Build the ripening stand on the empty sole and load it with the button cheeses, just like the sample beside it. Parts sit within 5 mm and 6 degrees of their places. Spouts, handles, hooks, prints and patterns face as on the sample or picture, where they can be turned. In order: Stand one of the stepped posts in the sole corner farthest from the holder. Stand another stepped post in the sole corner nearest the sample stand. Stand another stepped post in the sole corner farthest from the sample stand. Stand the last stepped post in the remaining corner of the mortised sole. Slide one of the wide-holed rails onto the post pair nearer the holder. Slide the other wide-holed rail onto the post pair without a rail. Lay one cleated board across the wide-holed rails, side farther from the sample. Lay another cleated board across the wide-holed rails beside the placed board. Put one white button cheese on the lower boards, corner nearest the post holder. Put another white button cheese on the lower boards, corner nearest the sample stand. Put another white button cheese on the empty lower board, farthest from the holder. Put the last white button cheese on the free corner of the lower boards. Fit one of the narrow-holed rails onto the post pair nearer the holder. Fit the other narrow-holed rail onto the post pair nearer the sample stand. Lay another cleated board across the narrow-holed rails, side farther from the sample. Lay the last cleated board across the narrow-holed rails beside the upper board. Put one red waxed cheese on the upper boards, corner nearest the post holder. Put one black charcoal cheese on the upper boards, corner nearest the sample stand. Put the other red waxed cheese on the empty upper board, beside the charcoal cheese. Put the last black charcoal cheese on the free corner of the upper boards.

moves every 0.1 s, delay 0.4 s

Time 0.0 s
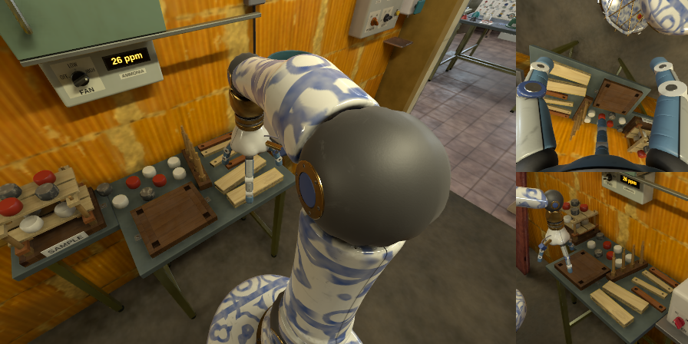C547 R493611354500600501411500454142t500418647i571541647m429541647e516532278 E472546

hold
B502500500
B507498500
B514497500
B522495501
B529494501
B534492501
B538492501
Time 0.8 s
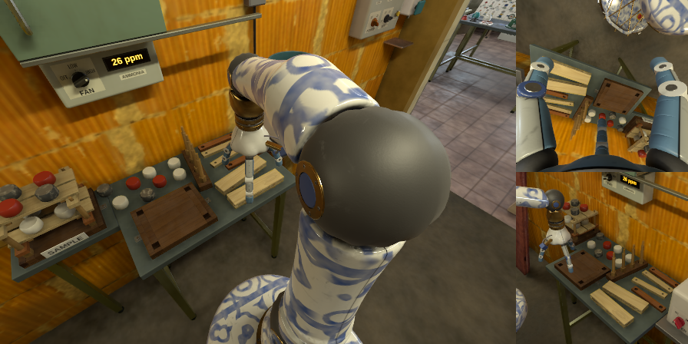C547 R493610354500600501411500454142t500418647i571541647m429541647e516532277 E472546

B542491501
B545490501
B547490501
B546490501
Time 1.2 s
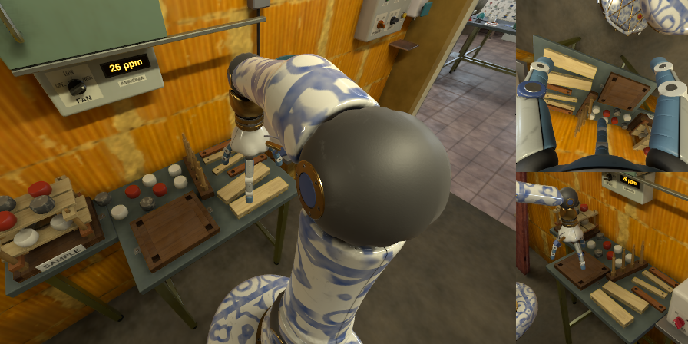C547 R493610354500600501411500454142t500418647i571541647m429541647e516532276 E472546

B545490501
B542490501
B539492501
B534493501
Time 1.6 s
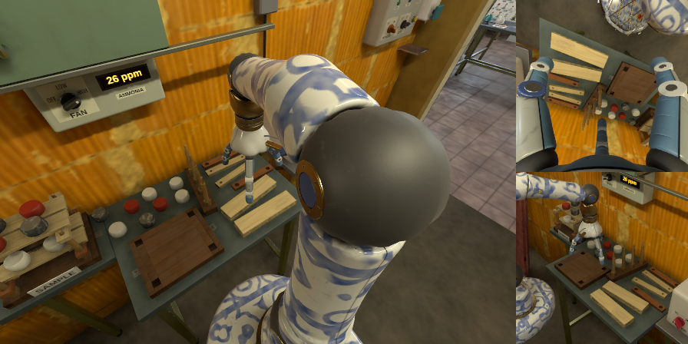C547 R493611354500600500411500454142t500418647i571541647m429541647e516532275 E472546

B529494501
B523495501
B516496500
B509498500
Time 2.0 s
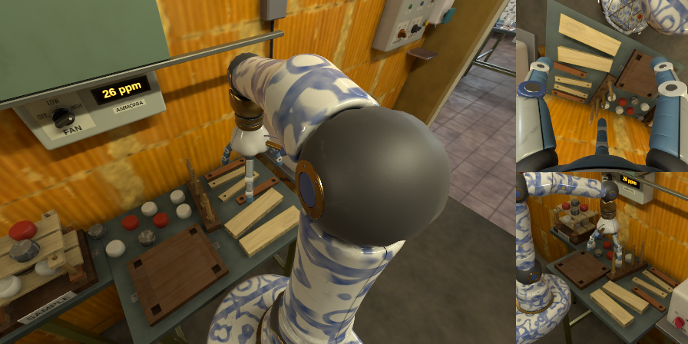C547 R493611354500600500411500454142t500418647i571541647m429541647e515532277 E472546

hold
hold
hold
hold
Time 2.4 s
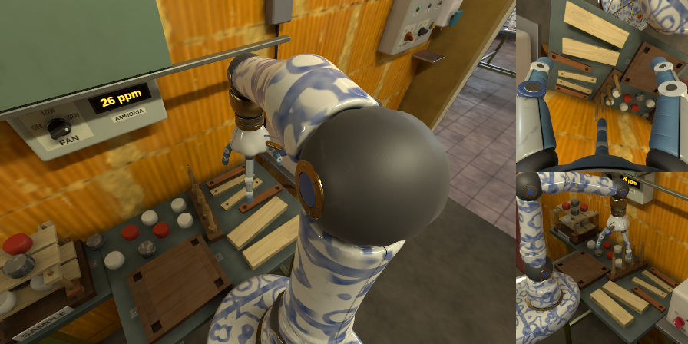C547 R493611354500600500411500454142t500418647i571541647m429541647e516532277 E472546

E502500
E518503
E547509
E582516
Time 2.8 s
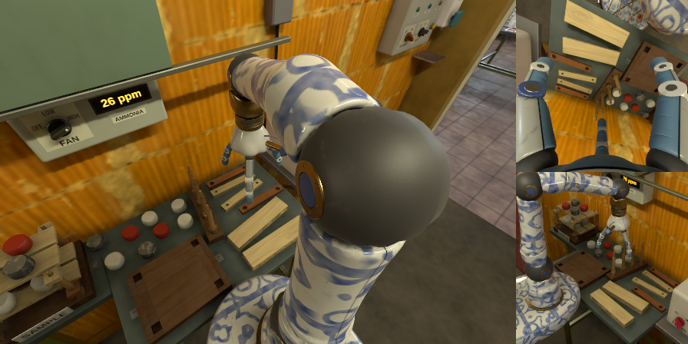C547 R493611354500600500411500454142t500418647i571541647m429541647e516532278 E472546

E611521
E626523
E624523
E604519
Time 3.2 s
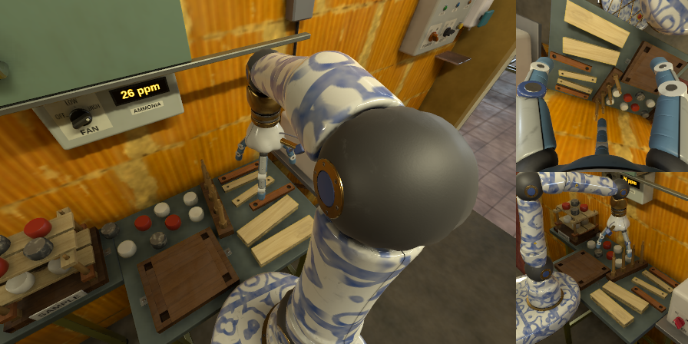C548 R501610354500600500408500460142t500418647i571541647m429541647e519532276 E476547

E570513
hold
hold
hold
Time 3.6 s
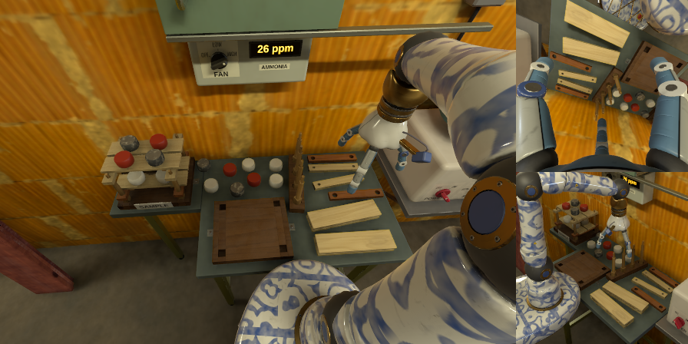C553 R560608338500600500400500508142t500418647i571541647m429541647e538530261 E504552

hold
hold
hold
R499493501t500501500i499500500m501500500
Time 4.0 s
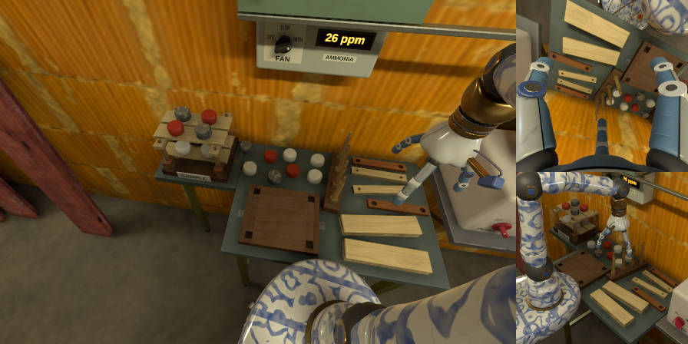C556 R584608320500600500405500531142t500418647i571541647m429541647e545529251 E518555

R496488504500501500500t500507500i494497500m506497500
R490497511500503500500t500512500i490494500m510494500
R483511519500505500500t500511500i491494500m509494500
R477524526500506500500t500508499i491495499m509495499
R473533530500507500500t500506500i491495500m509495500
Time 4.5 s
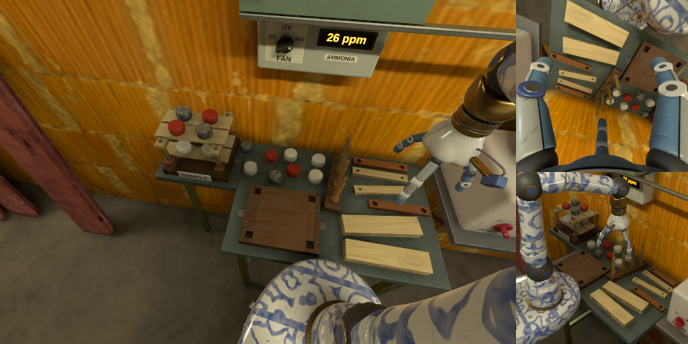C556 R584606320501600500405500532142t500419647i570541647m430541647e545529251 E518555

R472539530500508501500t500505500i490495500m510495500
R472541529500508501500t500506500i490494500m510494500
R475541527501507500500t500507500i490494500m510494500
R478540524501506500500t500508500i490494500m510494500
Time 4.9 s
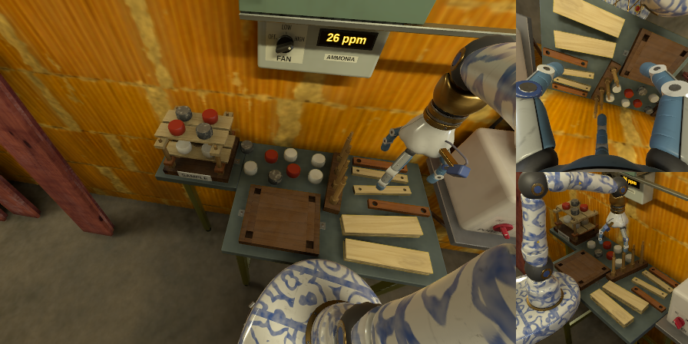C556 R577610328501600500407501538120t500432647i559534647m441534647e545529255 E518555

R484533517501504500500t500508500i490494500m510494500
R490523510501502500500t500508500i490494500m510494500
R496512504t500508500i490494500m510494500
Rt500508500i489494500m511494500
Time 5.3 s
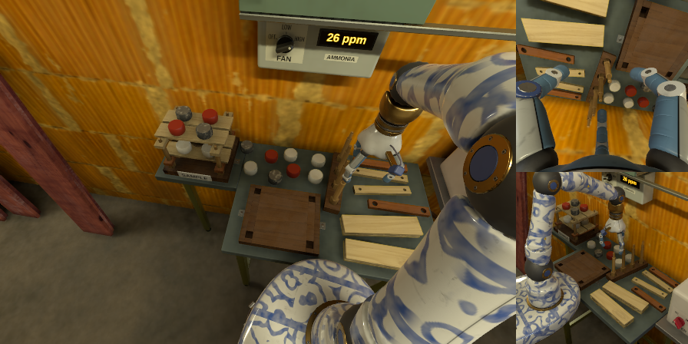C556 R565629342500600499413501548093t500441647i545526647m455526647e545532270 E518555

Rt500511500i489494500m511494500
Rt500512500i489494500m511494500
Rt500512500i495497500m505497500
Rt500512500i495497500m505497500
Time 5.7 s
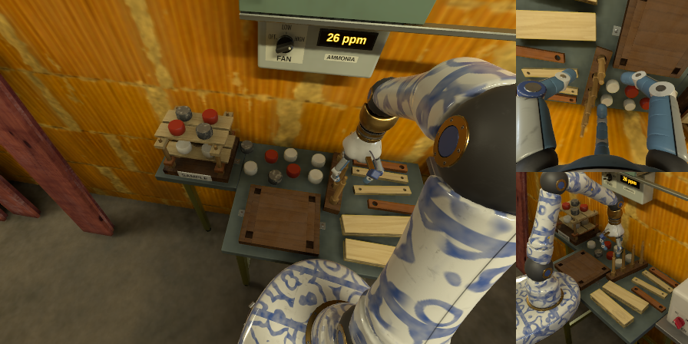C556 R561638346500600500414501551071t500450647i535520647m465520647e544534278 E518555

Rt500513500
Rt500503499i494496498m506496498
Rt500509496i485491493m515491493
Rt500502499i499499499m501499499
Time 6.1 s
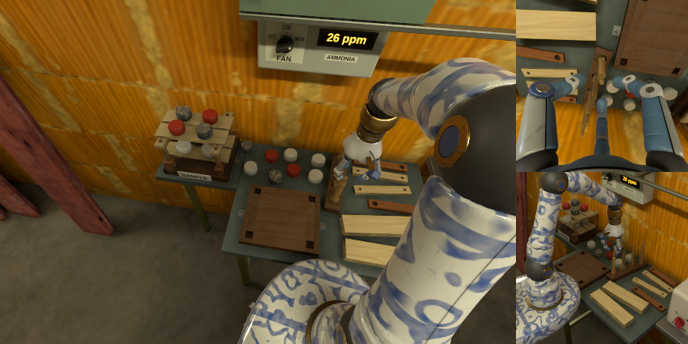C556 R561638346500600500414500551042t500466647i523513647m477513647e544534278 E518555

Rt500508498i495497497m505497497
Rt500511497i491495495m509495495
Rt500499502i506504503m494504503
Rt500494503
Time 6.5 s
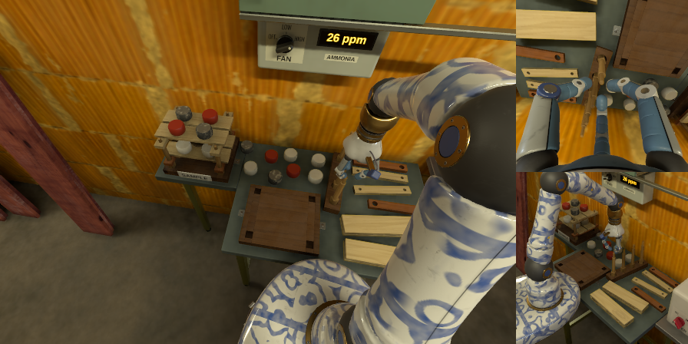C556 R561638346500600500414500551019t500477645i512507643m488507643e544534278 E518555

R500502500t500496503i506503505m494503505
R500512500t500503501i499499502m501499502
R500522500500501500500i496498500m504498500
R500525500t500505500i495497500m505497500
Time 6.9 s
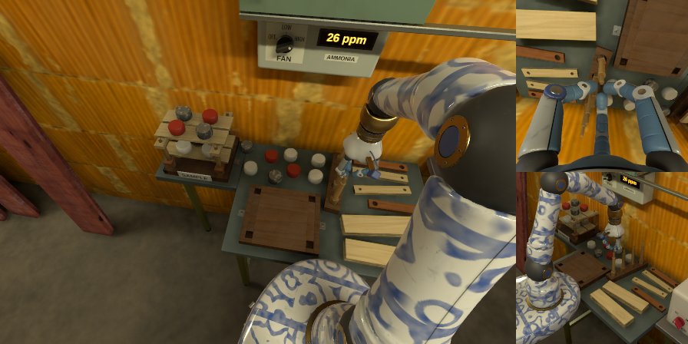C556 R561638346500600500414500551016t500481645i513507644m487507644e544534277 E518555

R500521500t500505500i495497500m505497500
R500512500t500505500i495497500m505497500
Rt500505500i495497500m505497500
Rt500505500i495497500m505497500
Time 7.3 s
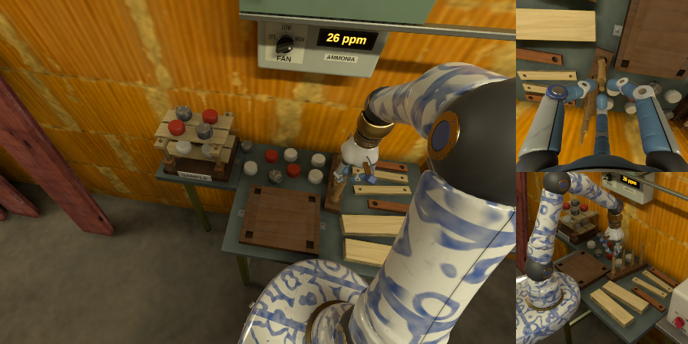C556 R561644346500600500414500552018t500482647i514508647m486508647e545535280 E518555

Rt500501500i498499499m502499499
Rt500504497i494496495m506496495
R500499500t500507496i490494493m510494493
R500491500t500509495i488493493m512493493
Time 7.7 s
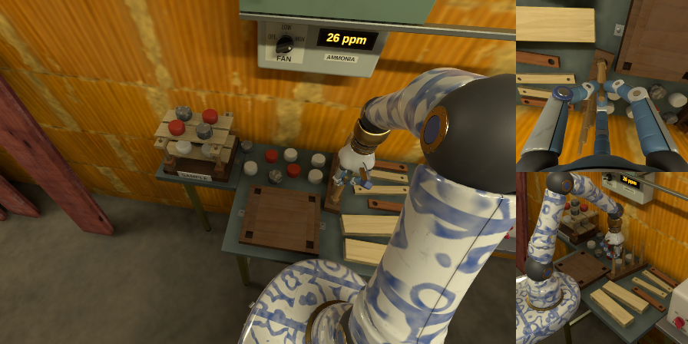C556 R561648346500600500414500552007t500488647i510506648m490506648e545537283 E518555

R500483500i489494494m511494494
R499478499
R495477498
R484480494500503500500
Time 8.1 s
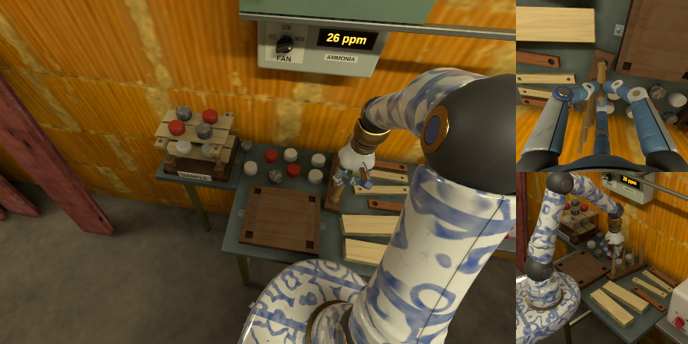C556 R561648346500600500414500552005t500488646i508505646m491505646e545537283 E518555

R472485489500505500500
R461489484499507500500
R455493481499508501500
R452496480500509501500
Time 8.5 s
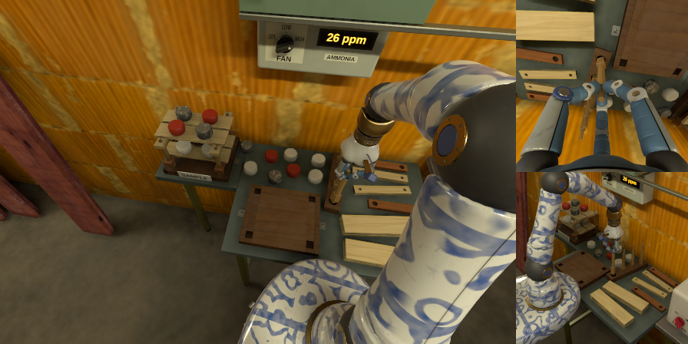C556 R560640345500600500414500552004t500489646i508505646m492505646e544535278 E518555

R450498479500509500500
R450499479499509500500
R451500480499509501500
R451502480500509501500
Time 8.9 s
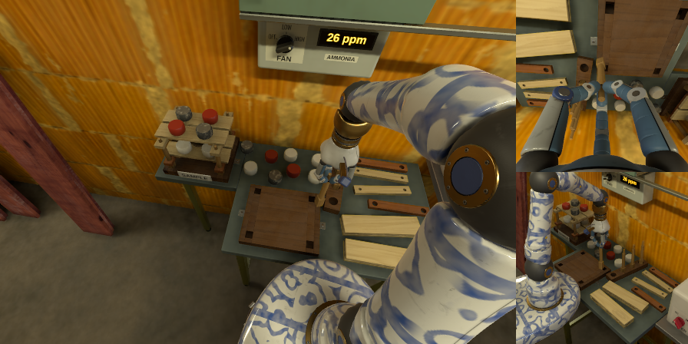C556 R545635339500600500420500560004t500489646i508505646m492505646e541532269 E518555

R450503480500509501500
R450504480499509501500
R452505480499508501500
R455507481500508500500
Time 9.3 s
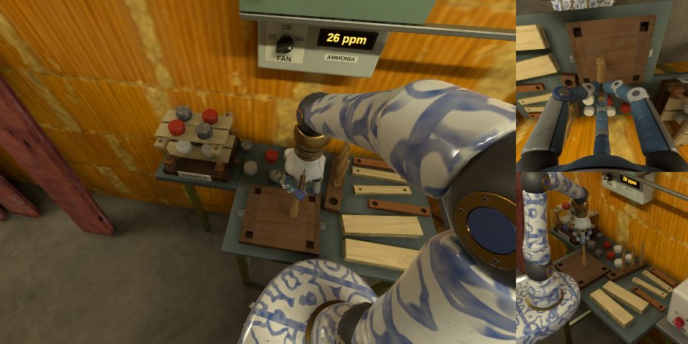C556 R524635331501600500429500570004t500489646i508505646m492505646e538530263 E518555

R460508483500507500500
R473509489500505501500
R486509494
R494506498499501501500
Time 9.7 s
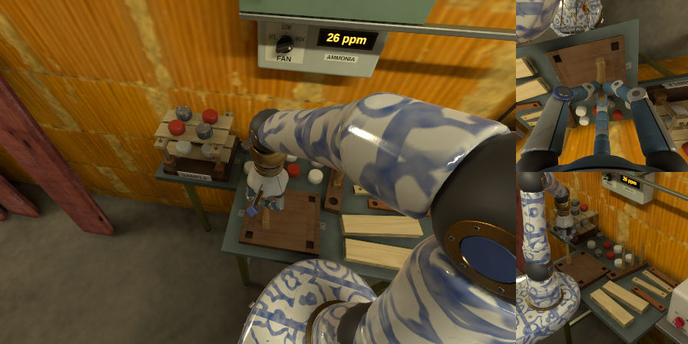C556 R500637321500600500439500579004t500489646i508505646m492505646e534530262 E518555

R498502499
hold
hold
hold
